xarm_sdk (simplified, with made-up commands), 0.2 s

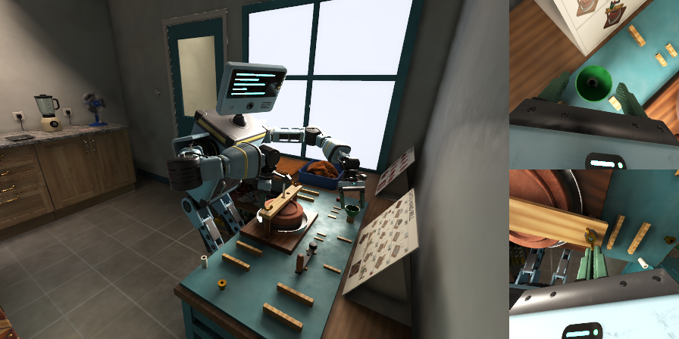R 394 -233 190, -7 -4 -100, 46 -89 0, 3. L 683 141 97, 28 -38 -88, -81 -59 0, 86. Base. Camera 800 -944 651, -49 79 -35, 85 53 1
right.set_servo_cartesian([393.8, -232.6, 190.3, 179.9, 4.3, 27.6])
right.set_gripper_position(22)
left.set_servo_cartesian([683.3, 140.6, 97.2, -179.9, -28.0, -54.1])
left.set_gripper_position(661)
base.move(0.0, 0.0, 0.0)

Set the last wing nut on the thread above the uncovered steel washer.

right.set_servo_cartesian([393.5, -229.5, 189.3, 179.9, 4.3, 22.1])
right.set_gripper_position(0)
left.set_servo_cartesian([683.5, 140.8, 96.9, -179.9, -28.0, -54.1])
base.move(0.0, -0.1, 0.0)
